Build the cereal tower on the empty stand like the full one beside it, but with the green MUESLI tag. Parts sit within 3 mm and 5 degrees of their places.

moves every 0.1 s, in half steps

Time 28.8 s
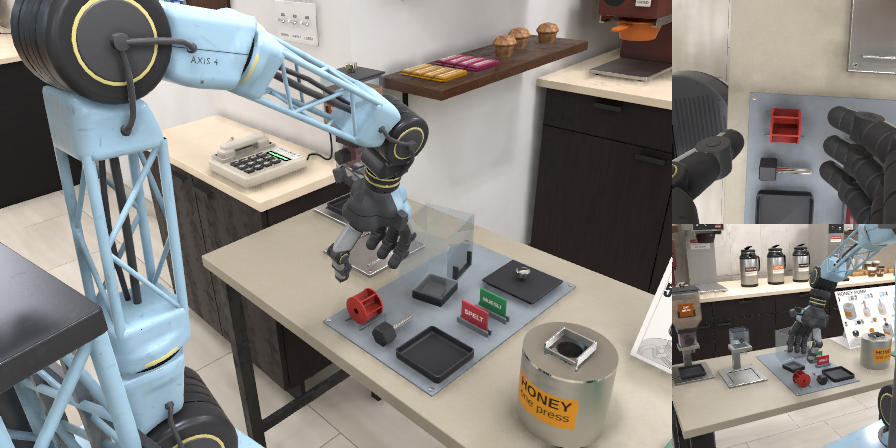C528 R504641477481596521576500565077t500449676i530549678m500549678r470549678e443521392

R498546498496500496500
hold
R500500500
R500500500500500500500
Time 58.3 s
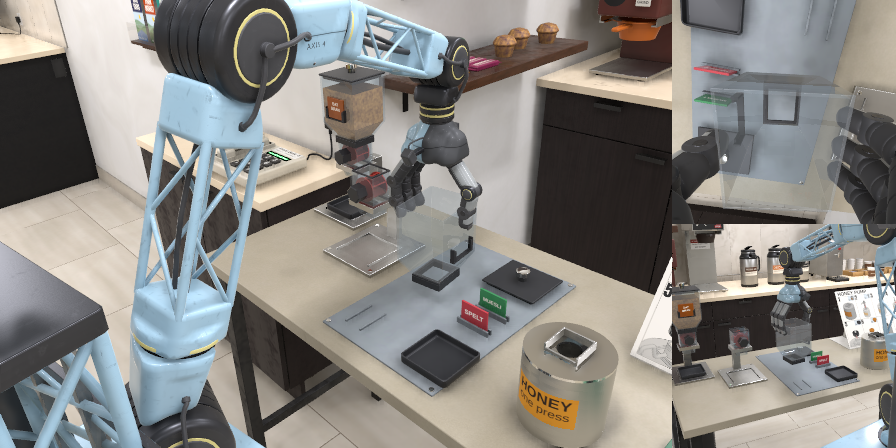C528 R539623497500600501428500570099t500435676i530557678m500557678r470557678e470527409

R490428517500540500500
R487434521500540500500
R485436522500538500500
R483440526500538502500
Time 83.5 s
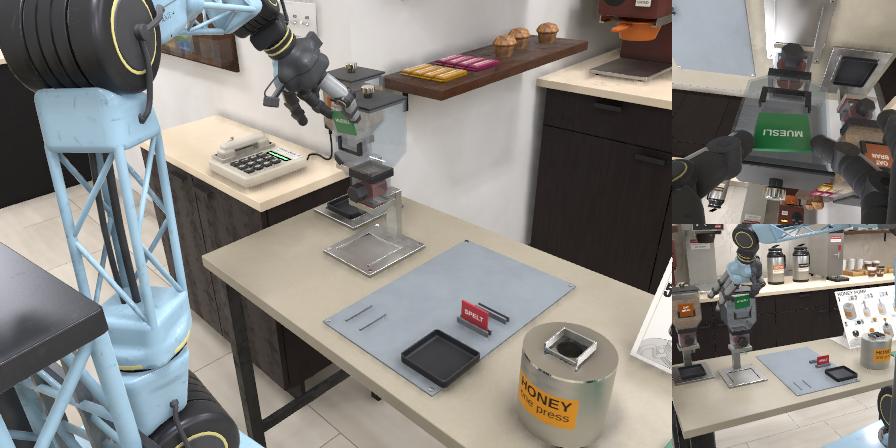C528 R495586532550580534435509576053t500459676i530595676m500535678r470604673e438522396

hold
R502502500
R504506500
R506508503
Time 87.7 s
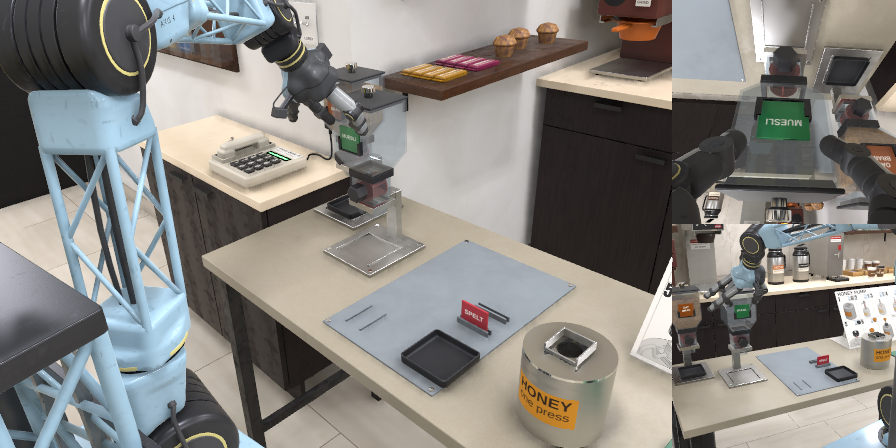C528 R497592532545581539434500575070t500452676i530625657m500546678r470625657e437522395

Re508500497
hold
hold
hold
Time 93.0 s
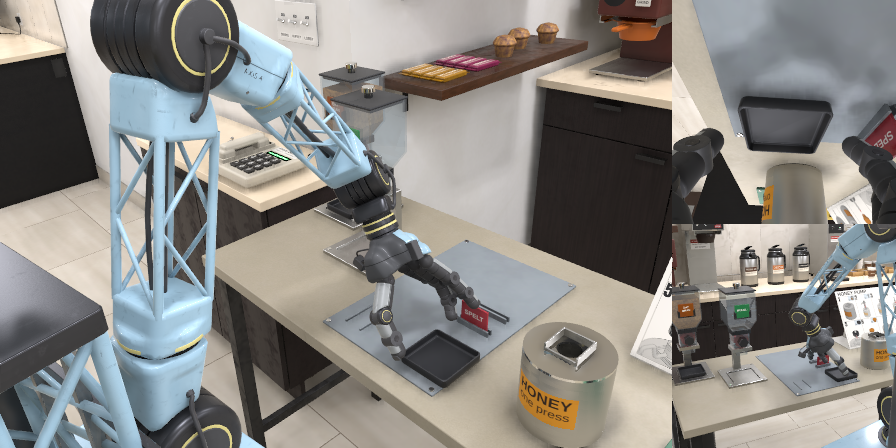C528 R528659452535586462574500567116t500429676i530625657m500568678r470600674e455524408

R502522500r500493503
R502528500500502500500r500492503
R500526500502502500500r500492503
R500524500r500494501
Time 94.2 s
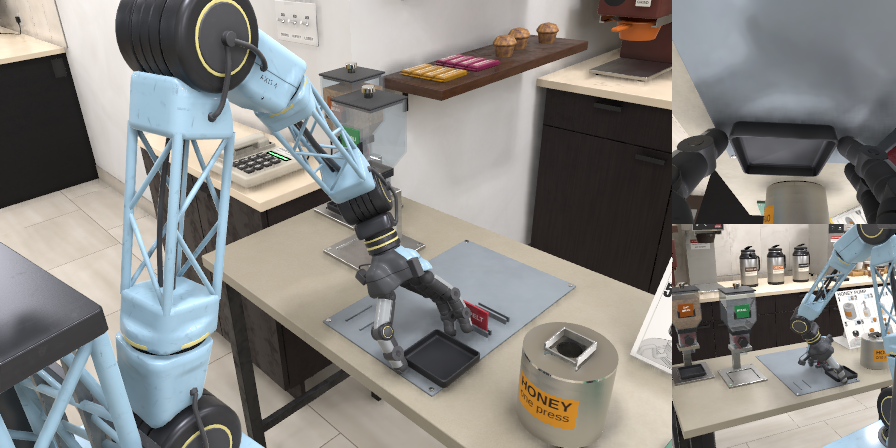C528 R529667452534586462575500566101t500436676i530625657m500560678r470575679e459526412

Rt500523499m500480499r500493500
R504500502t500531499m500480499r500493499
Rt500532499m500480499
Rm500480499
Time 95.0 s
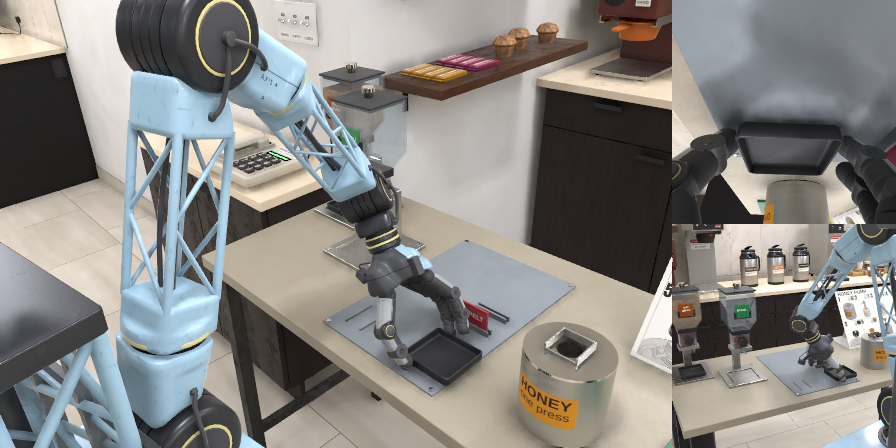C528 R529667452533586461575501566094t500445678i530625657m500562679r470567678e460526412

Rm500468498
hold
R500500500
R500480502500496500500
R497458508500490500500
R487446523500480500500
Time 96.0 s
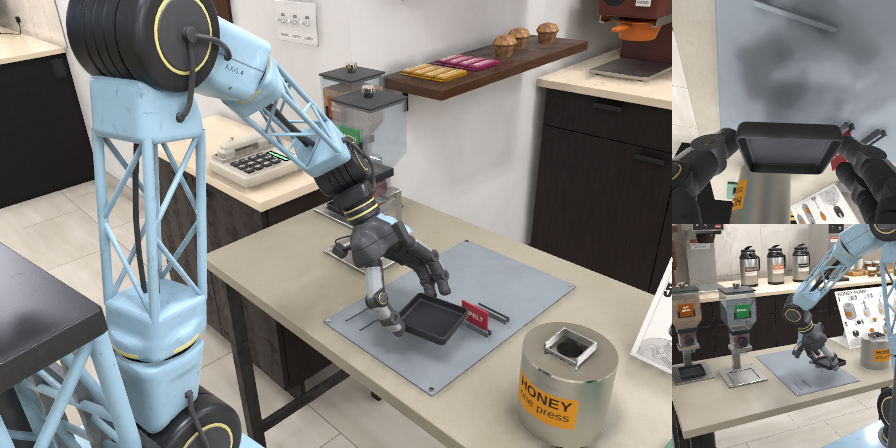C528 R523654463542586471556501583094t500445678i530625657m500562679r470567678e450523404

R464486564500462500500
R466492562500462502500
R466494562500462500500
R469496561502462500500
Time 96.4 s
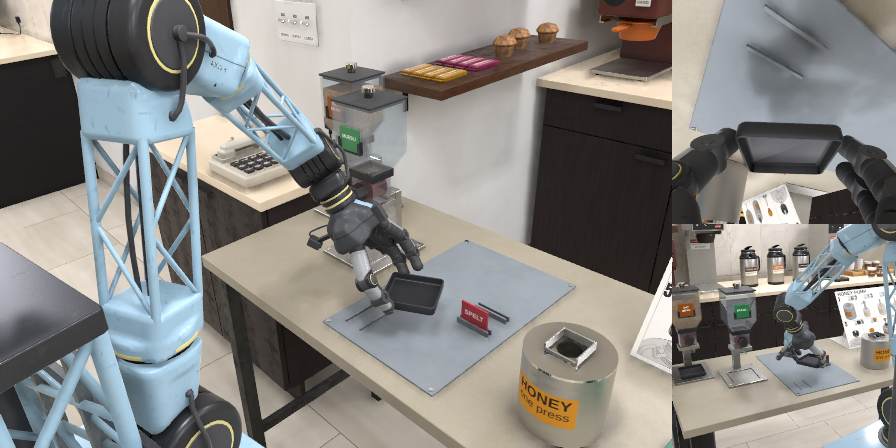C528 R516652476549586483532501595094t500445678i530625657m500562679r470567678e447523403

R469500561502462500500
R469504559502462500500
R469506559500462500500
R471506559500462500500
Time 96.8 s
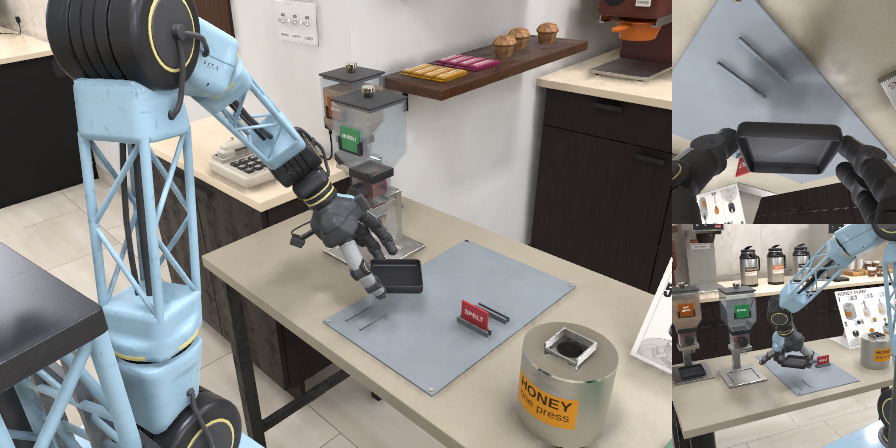C528 R510652489551586497505501600094t500445678i530625657m500562679r470567678e446523404

R473508559502462500500
R471510561502462500500
R471512561502462500500
R472512563500462500500
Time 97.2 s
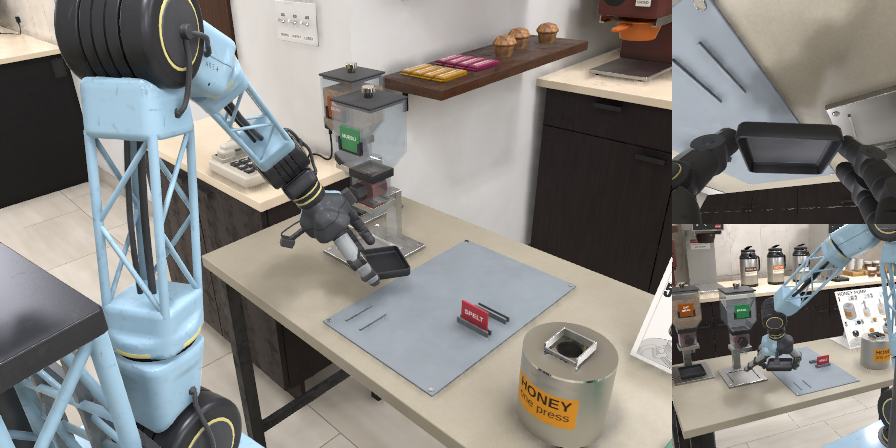C528 R504654502550586511478501598094t500445678i530625657m500562679r470567678e447523407

R475514561500462500500
R474516565502462500500
R474520567502462500500
R478520568502464500500
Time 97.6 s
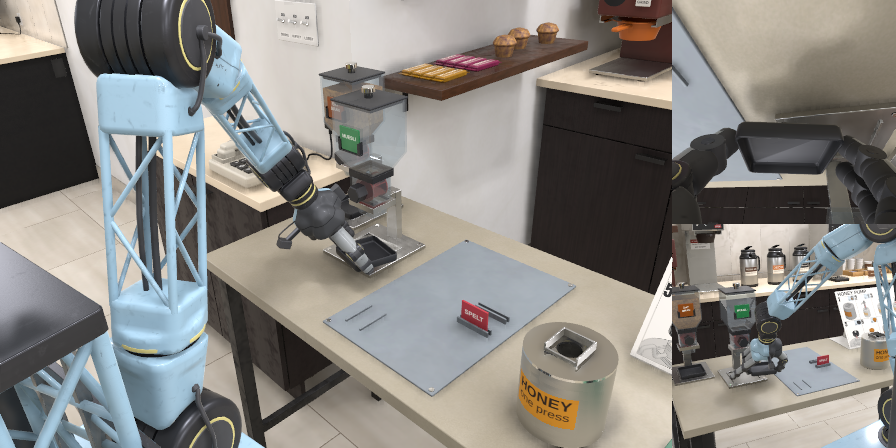C528 R498658516546586524453501588094t500445678i530625657m500562679r470567678e450524412

R484522567500466500500
R495518558502472500500
R503516545502480500500
R505508525502490500500
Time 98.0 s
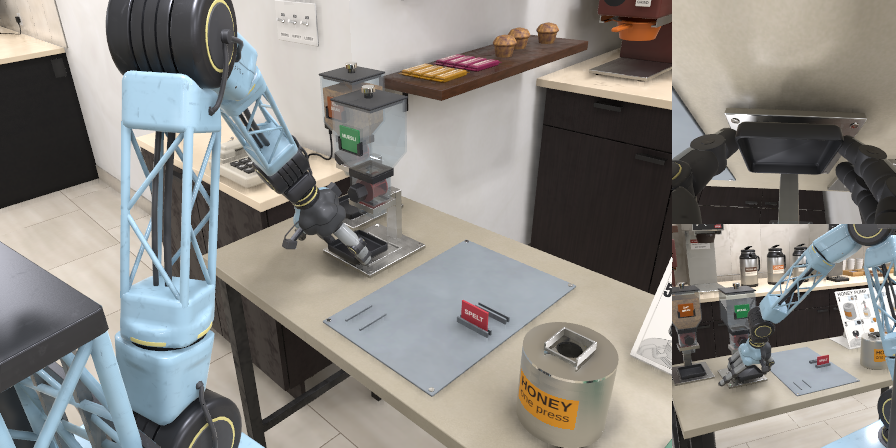C528 R496662528540586532436501577094t500445678i530625657m500562679r470567678e454527420

hold
hold
hold
R507502507
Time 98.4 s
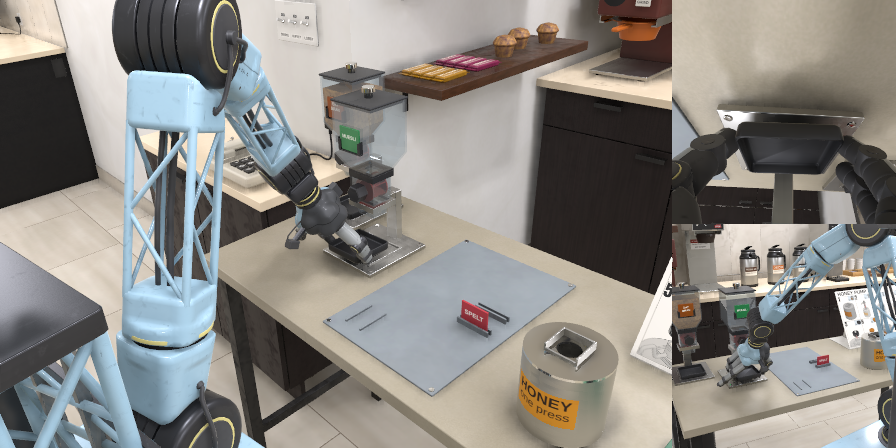C528 R496662529540586533435501576094t500445678i530625657m500562679r470567678e455527421

R515504512
R520508515
R518508514
R515508512502500502500
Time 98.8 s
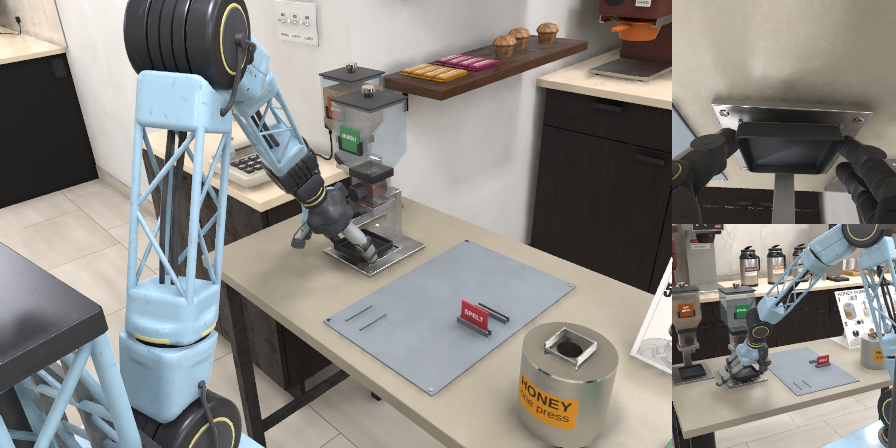C528 R500663532539586533435501576094t500445678i530625657m500562679r470567678e457528424

R509508507
R506508503
R505508505
R505508505
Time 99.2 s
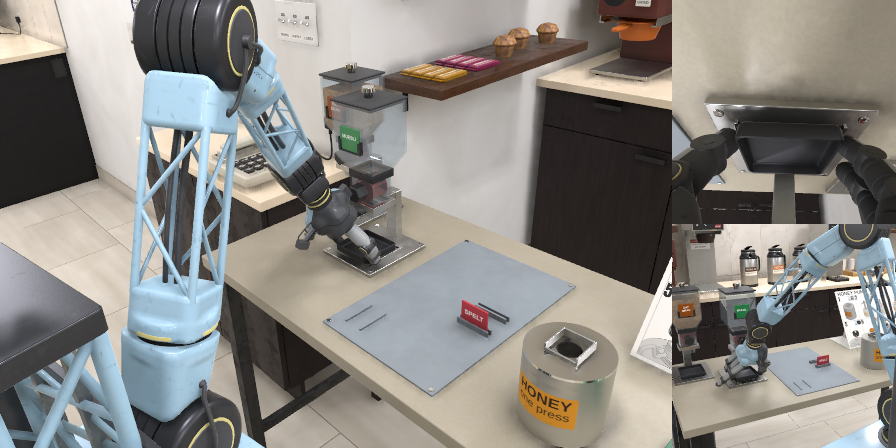C528 R501665533539586534435500576094t500445678i530625657m500562679r470567678e459529425

R505506505
hold
R502504502500500500500
hold
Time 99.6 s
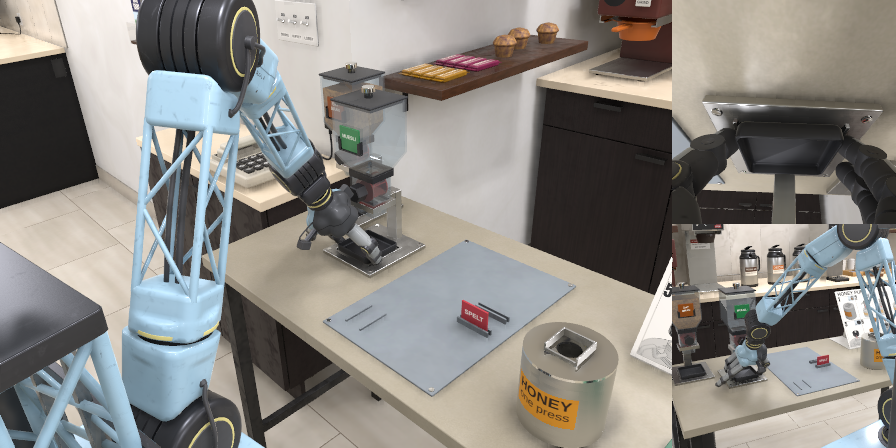C528 R502666534539586533435500576094t500445678i530625657m500562679r470567678e459530426

hold
R502502500
R502500500
hold
R502500502
hold
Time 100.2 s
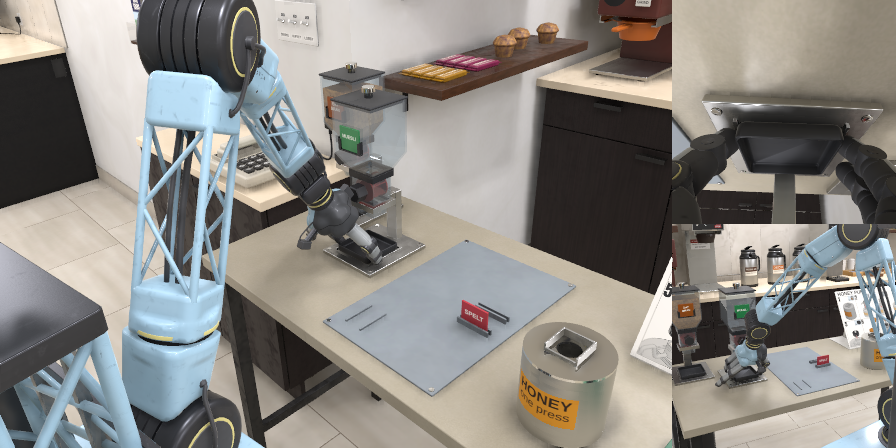C528 R502666534539586533435500576094t500445678i530625657m500562679r470567678e459530426

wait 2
Rt500511499m500484500
Rt500501500m500500501
R493494493t500499500m500501500
R482484484
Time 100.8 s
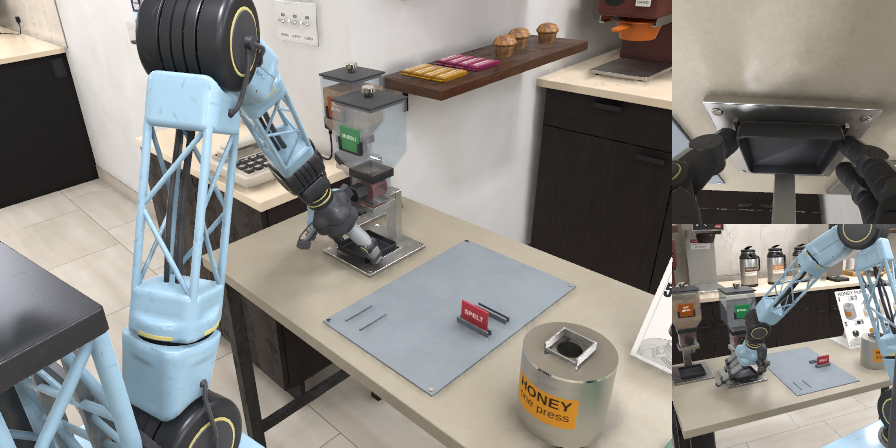C528 R501665533539586533435500576098t500444678i530625657m500565679r470567678e459529426

R469472474
R464466467t500486499i500499501m500496500r500549486
R462464465t500492499i500494505m500487500r500551485
R462466465t500501500i500493506m500478500r500536490
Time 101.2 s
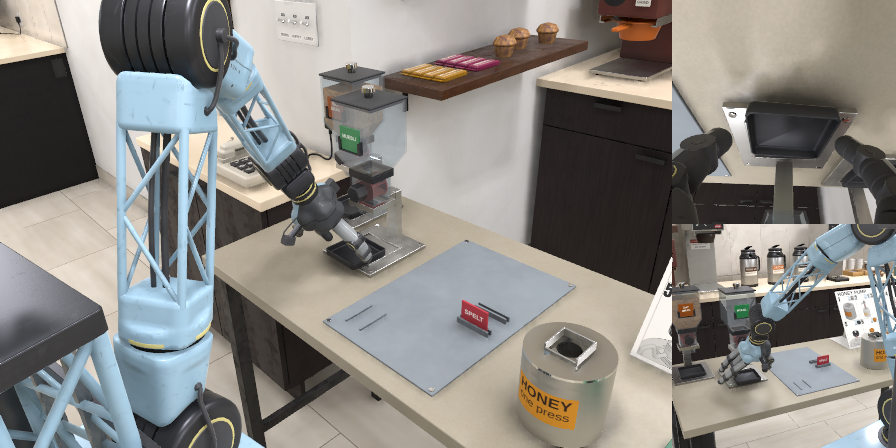C528 R494658527539586534435500576099t500436678i530622659m500558679r470610668e453526417

R463470469t500492498i500501499m500508499r500520487
R469472474r500511491
R476480481
R489490491
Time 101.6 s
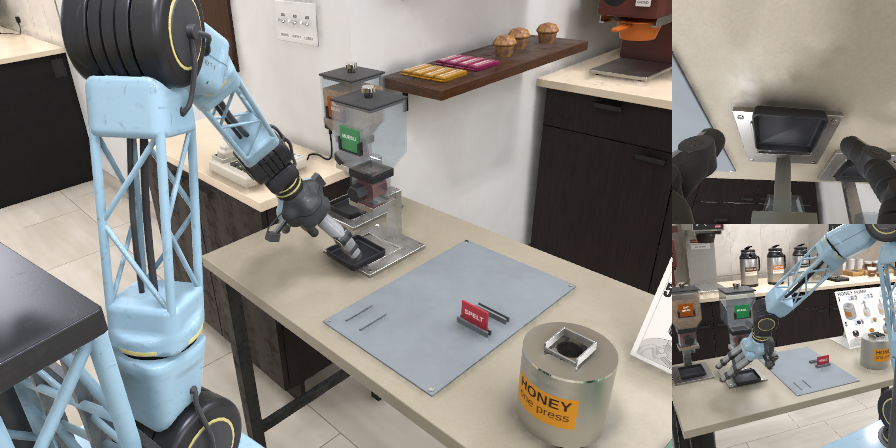C528 R488653522539586534435500576115t500430676i530624657m500568678r470623658e447524409

Rr500502498
hold
hold
R509510489
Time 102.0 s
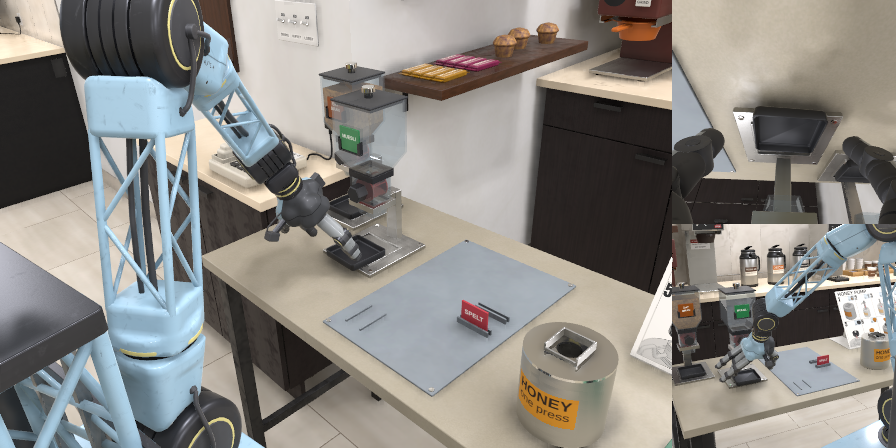C528 R488653522539586533435500576116t500429676i530624657m500569678r470624657e447523408

R519522476
R526534465
R529538461
R531538459
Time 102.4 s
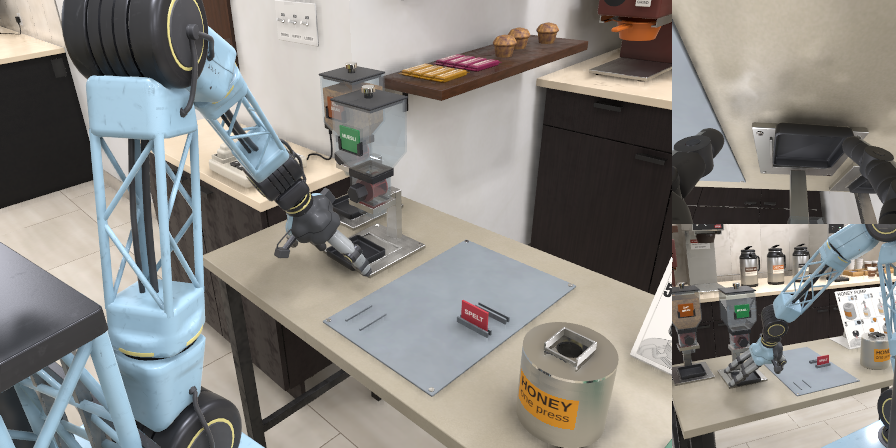C528 R494660515539586533435500576116t500429676i530624657m500569678r470624657e448523408

R531536461
R528532471
R526526483
R522516499
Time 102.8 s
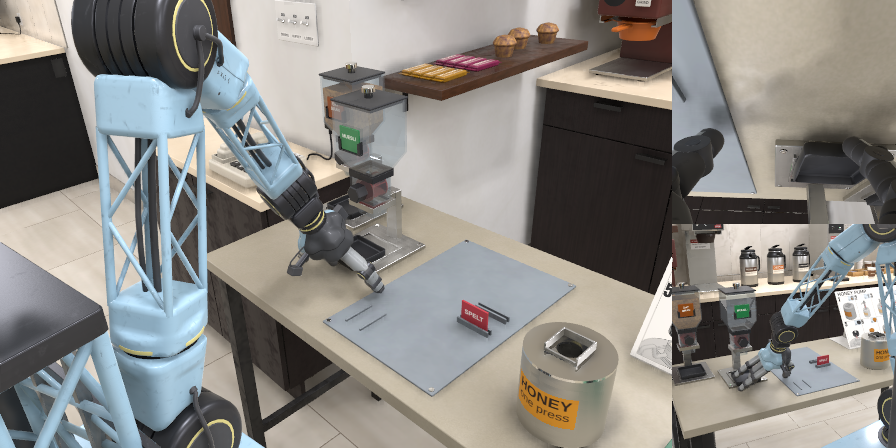C528 R499666510539586533435500576116t500429676i530624657m500569678r470624657e450524409

R519508508
R517502512
R515500512
R513498512
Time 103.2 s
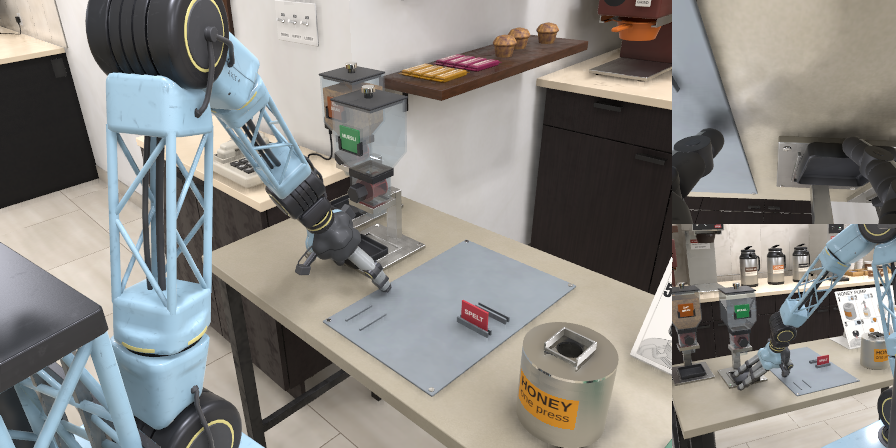C528 R503667512539586533435500576116t500429676i530624657m500569678r470624657e452525412

R513500512
R513498512
R515500512
R515500512
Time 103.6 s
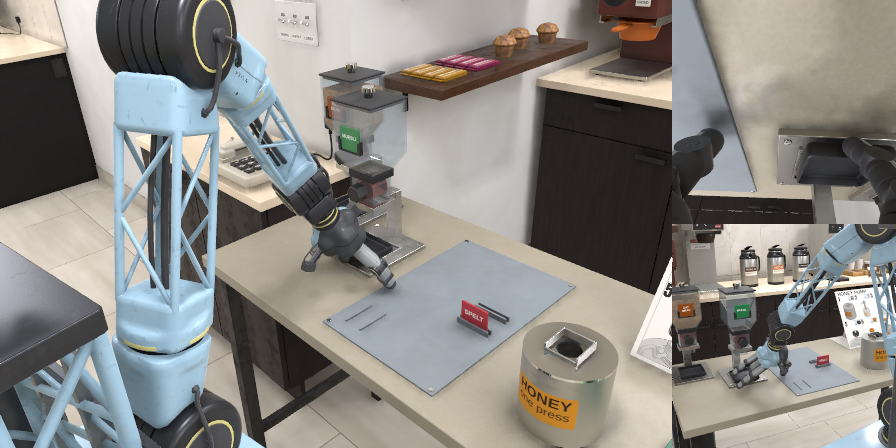C528 R505667514539586533435500576116t500429676i530624657m500569678r470624657e454525414

R515500512
R515500512
R515502512
hold
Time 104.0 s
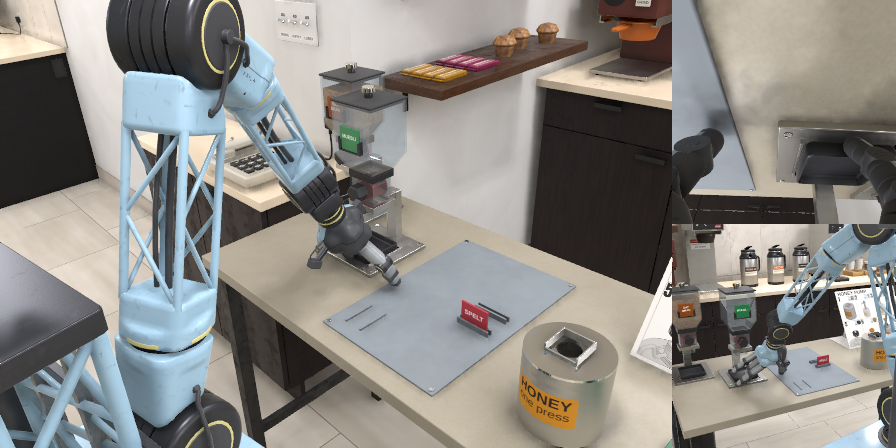C528 R508667517538586534435499576117t500429676i530624657m500570678r470624657e456526416

hold
Rm500499501
hold
R498498498
R487492488
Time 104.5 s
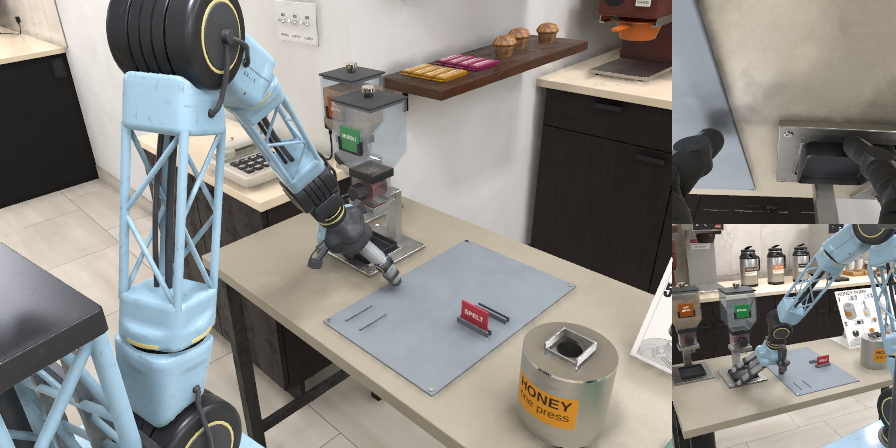C528 R508666516539586534435500576117t500429676i530624657m500569678r470624657e456526415

R470480478500500500500m500498500
R454462476m500499500
R450448480m500500499
R447444486m500501500
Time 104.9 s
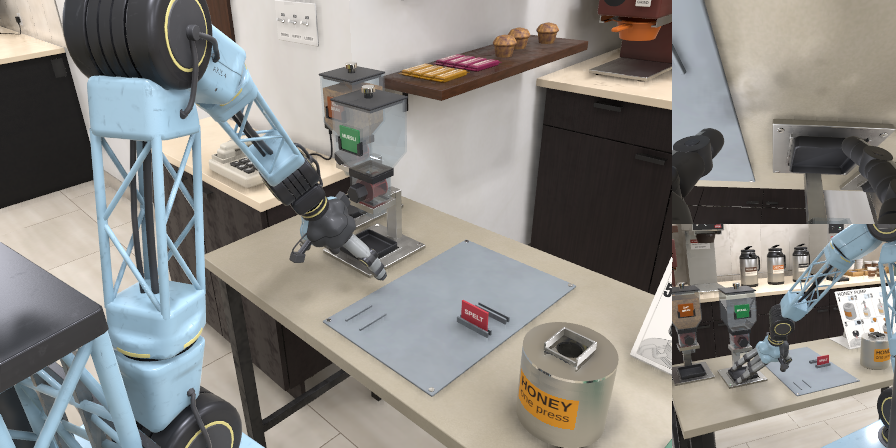C528 R499658512539586534435499576116t500429676i530624657m500568678r470624657e449523407

R451444488
R459454491
R471464492
R484480496
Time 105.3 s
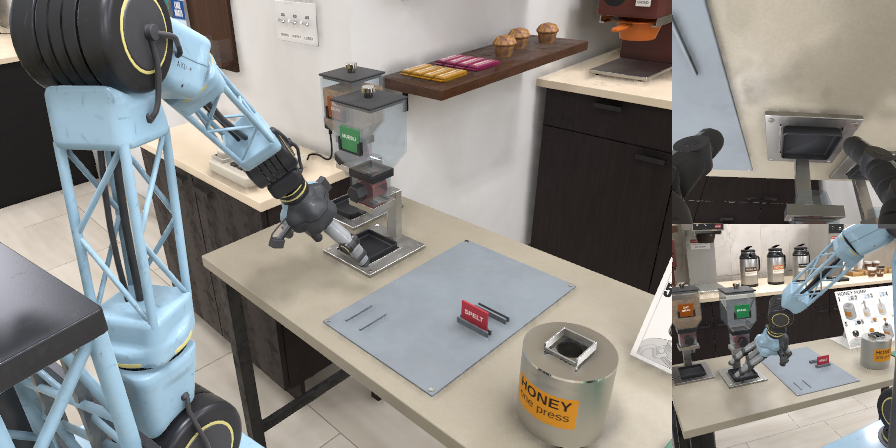C528 R491650510538586534435499576117t500429676i530624657m500569678r470624657e441522398

R494492499
hold
hold
hold
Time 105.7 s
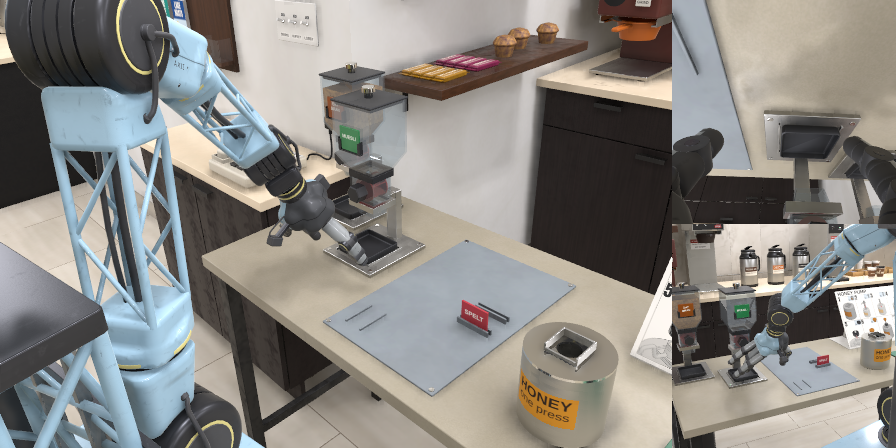C528 R491649510538586534435499576117t500429676i530624657m500569678r470624657e440522397

hold
hold
hold
hold
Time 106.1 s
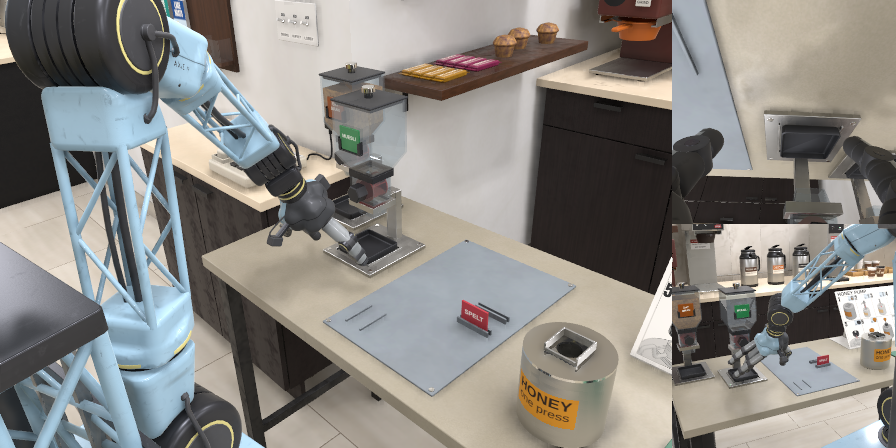C528 R491649510538586534435499576117t500429676i530624657m500569678r470624657e440522397

done
